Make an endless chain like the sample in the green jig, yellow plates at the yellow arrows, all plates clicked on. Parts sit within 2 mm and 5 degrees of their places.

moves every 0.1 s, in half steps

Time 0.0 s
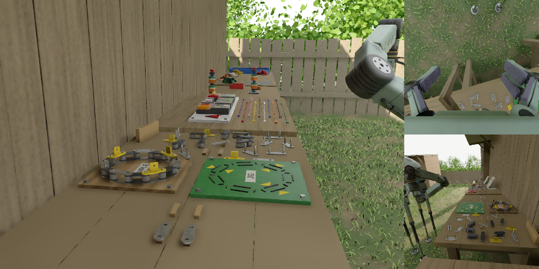C514 R662548566500600500450500413120e616520495

hold
B502498501
B506494505
B512489511
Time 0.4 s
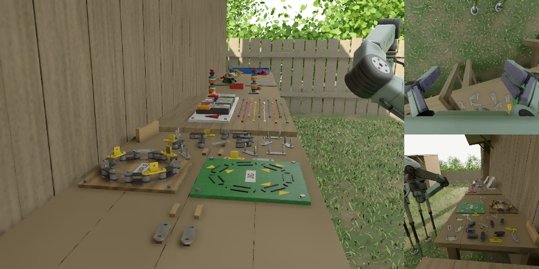C514 R660548567500600500451500413120e616520496

B519483516
B524478521
B529473525
B534468529
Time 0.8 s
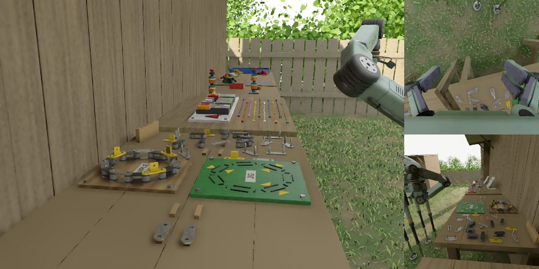C514 R648548576500600500457500410120e609520501

B538465532
B541464534
B543462536
B544461537
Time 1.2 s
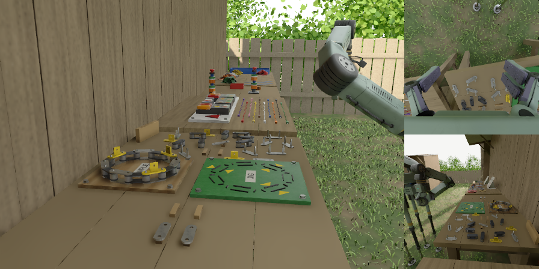C514 R628548589500600500467500406120e598520510

B545460538
B544461537
B542462536
B541463535
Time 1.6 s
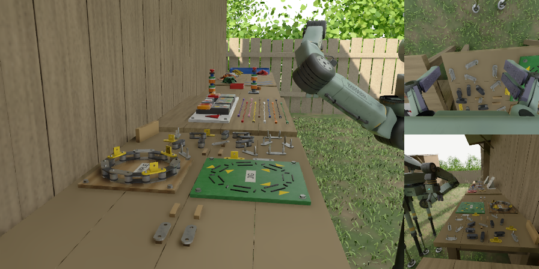C514 R606548599500600500478500403120e584520517

B538466532
B534470529
B528474525
B523479519
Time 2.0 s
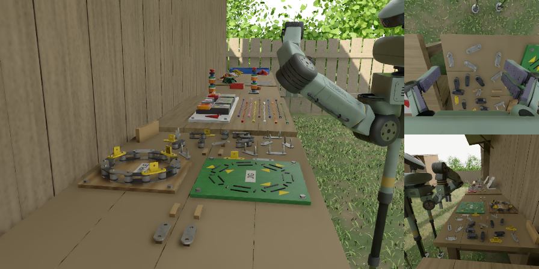C514 R588548605500600500486500401120e574520522

B518483515
B512489510
B505495505
hold
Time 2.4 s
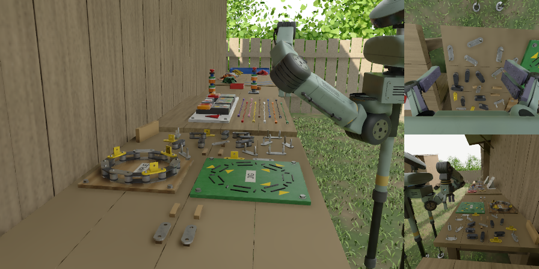C514 R583548607500600500488500401120e569520524

hold
hold
hold
R513506489500496500460
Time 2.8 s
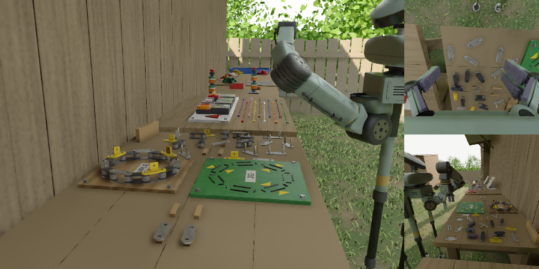C514 R583548607500600500489500401120e569520524

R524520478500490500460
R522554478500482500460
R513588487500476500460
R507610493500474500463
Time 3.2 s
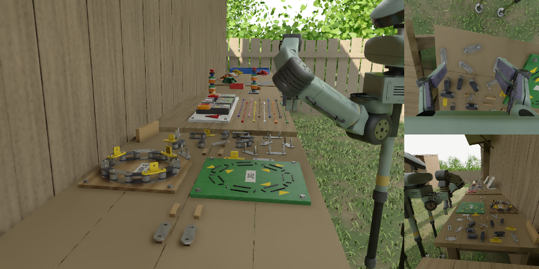C514 R587562603500600500503500400096e570523518

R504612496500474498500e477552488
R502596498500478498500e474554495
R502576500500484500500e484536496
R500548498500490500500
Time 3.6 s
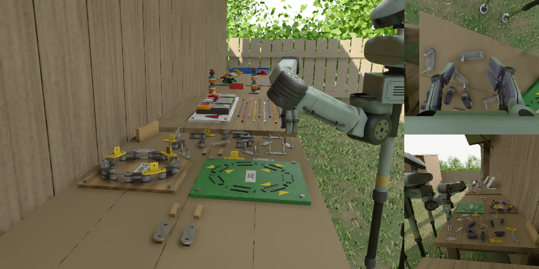C514 R588582602500600500518500402072e566532516

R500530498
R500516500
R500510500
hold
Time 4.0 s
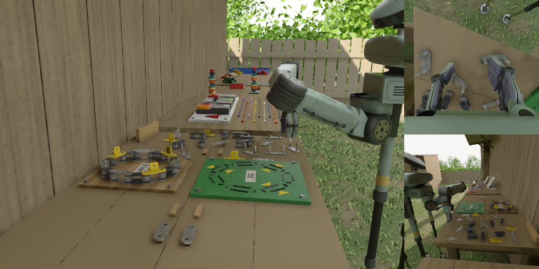C514 R588585602501600500519500402072e565534515

R500502500
hold
hold
R501490490
R502482476
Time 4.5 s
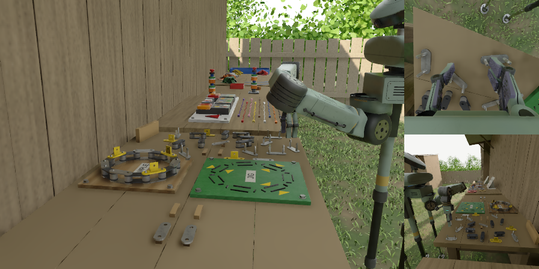C514 R588585602501600500519500402072e565534515

R504482458
R505486444500498500500
R507494444
R507500452
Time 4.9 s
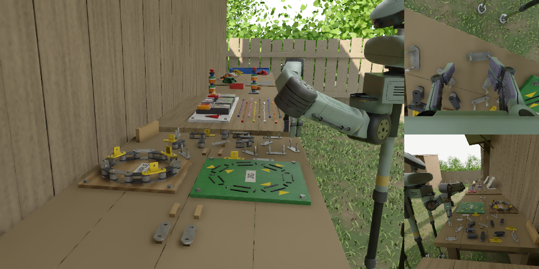C514 R589582591500600501520501402072e570536504

R503510474
R501518492
R500516500
R500510500
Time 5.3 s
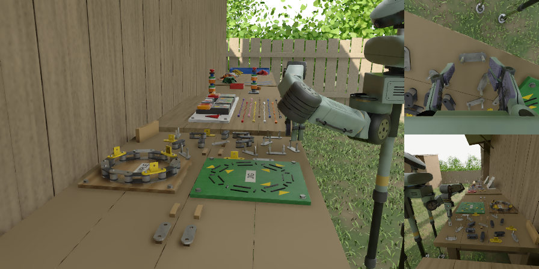C514 R590585588500600500520500402072e571539500

hold
R500502500
hold
hold
R500514498
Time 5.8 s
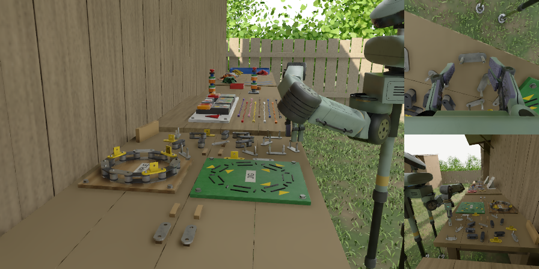C514 R590585588500600500520500402072e571539500

R500528496500498502500
R500534496
R500530500
R500522500
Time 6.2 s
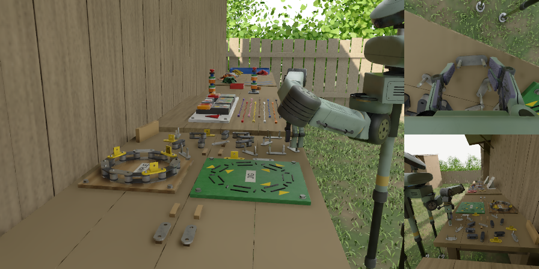C514 R590592587500600500521500402072e571542500

R500510500
hold
R500500500
R500500500500500500478
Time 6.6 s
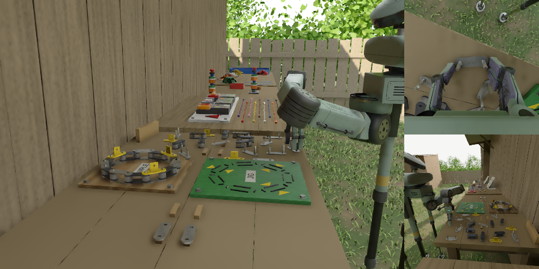C514 R590593587499600500521500402071e570542499

hold
hold
hold
hold
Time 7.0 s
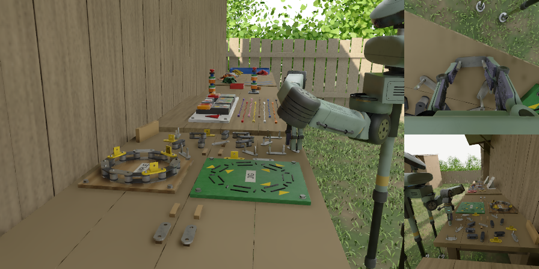C514 R590593587500600500521500402058e570542499

hold
hold
hold
R500500500500500500490
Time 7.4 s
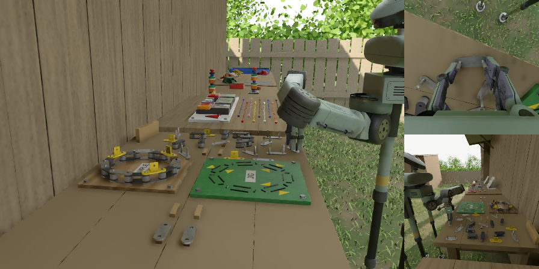C514 R590593587500600500521500402057e570542499

hold
hold
hold
hold
R500478500
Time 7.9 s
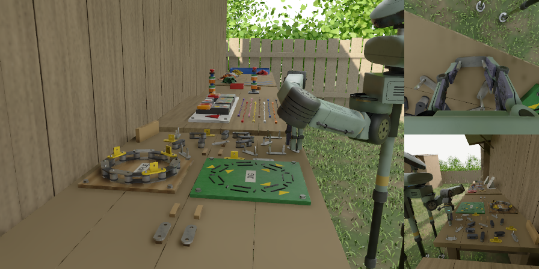C514 R590593587500600500521500402057e570542499

R498456500500498500500
R493444491500480500500
R488442479500458500500
R478456462500446500500
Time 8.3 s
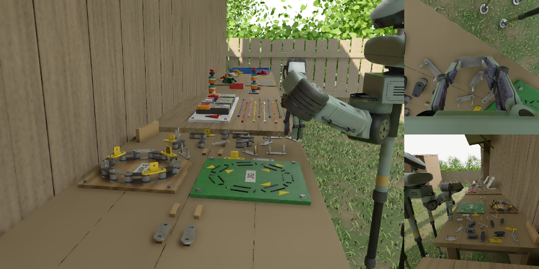C514 R588581584499600500540500408057e575536497

R469476447500442500500e558482439
R466490436500438500500e567490432
R468498435500440500500e566496438
R470500435500440500500
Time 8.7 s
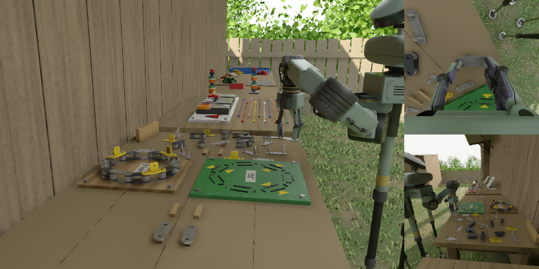C514 R581579570500600501577501436057e588534483

R472500435500440500500
R472500433498438500500
R475498431498438500500
R477498429500438500500
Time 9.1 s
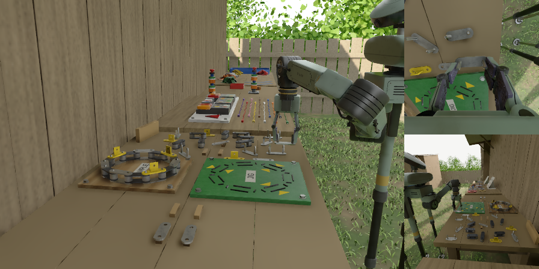C514 R575578555500600500598500478057e603534473

R479500430500440500500
R481500432498442500500
R483500432498440500500
R485498430500440502500
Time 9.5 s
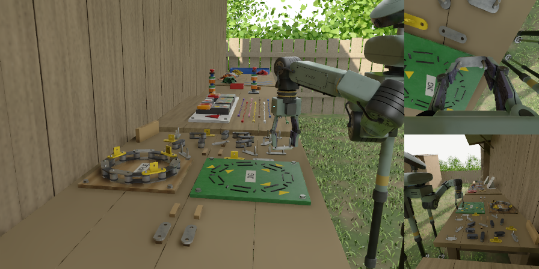C514 R571579540500600500597500523057e619534467

R487498428500440502500e571488489
R489500429498438500500
R493500429498440500500
R493500427500440500500
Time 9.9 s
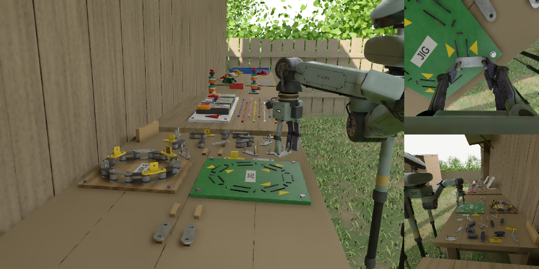C514 R569579524500600500576500565057e634532464

R495500427500440500500
R497500429498440500500
R499504430498440500500e539516492
R502514438500442500500e531528489
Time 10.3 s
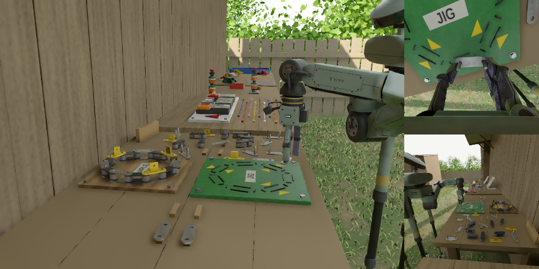C514 R569579509500600501540500592057e645532464

R503524452500450500500
R501526472498470500500
R499522492
R500518500
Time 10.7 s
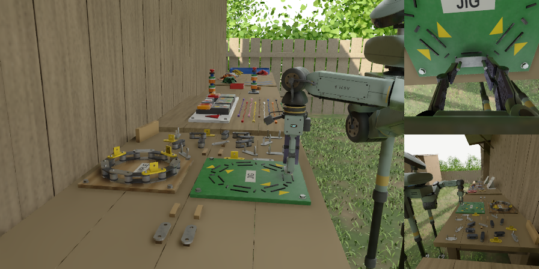C514 R569585504500600500522500598057e649535463

R502510502
R500504500
hold
hold
hold
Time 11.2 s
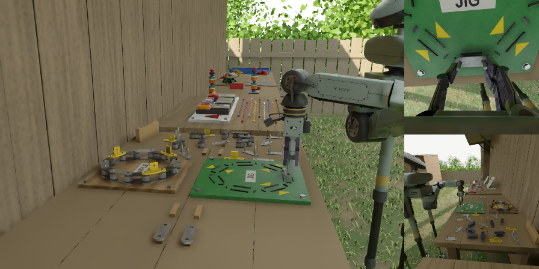C514 R569586504500600500522500597057e649536463

R500508500
R500516498500498500500
R500518498
R500514500
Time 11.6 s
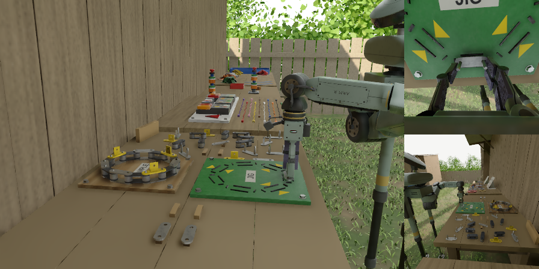C514 R569589503500600500521500598057e649537462

R500512502
R500508500
hold
hold
hold
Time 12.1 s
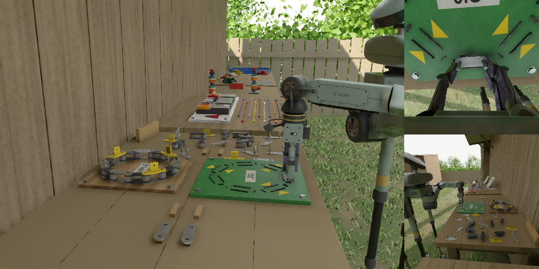C514 R569590504500600500522500598057e649537462

R500500500500500500512
hold
hold
hold
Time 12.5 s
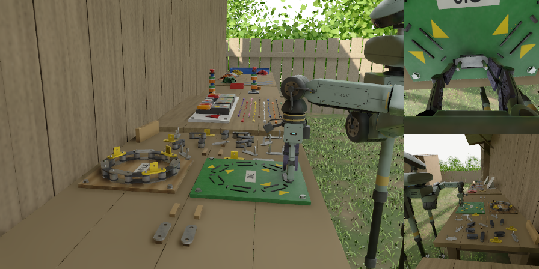C514 R569590504500600500521500598069e649537462

hold
hold
R500480500
R500462504500498500500
R493452527500490500500
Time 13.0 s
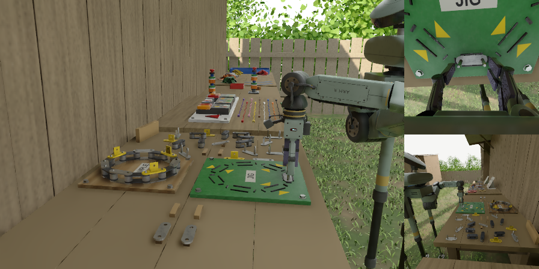C514 R569586504500600500521500598069e649535463

R485454555500478500500e457472510
R476470584500470500500e427484507
R472490600500466500500e405496507
R471498608500466500500e392500513
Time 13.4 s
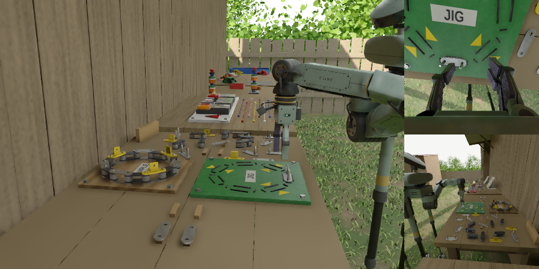C514 R564579520500600500501500600069e634531465

R471500612500464500500e391492525
R469502611502464500500e394488536
R469500609502464500500e393494542
R471500610502464500500e389506547
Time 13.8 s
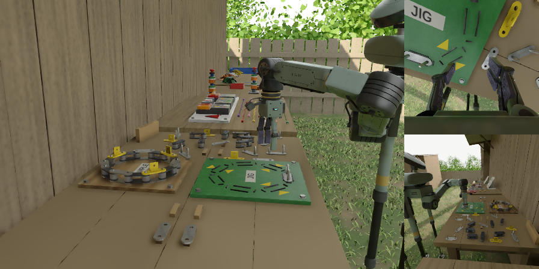C514 R558579544500600499475501597070e610529472

R471500608502464502500e392510556
R469502608500464502500e399504564
R470502604500466500500e407504571
R475510586502472500500e426512561
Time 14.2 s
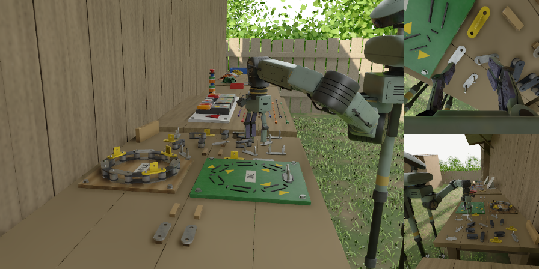C514 R551579568500600499450501587069e587530486

R482518561502478502500e454510542
R491522531502486502500e478506520
R497522510
R500516500
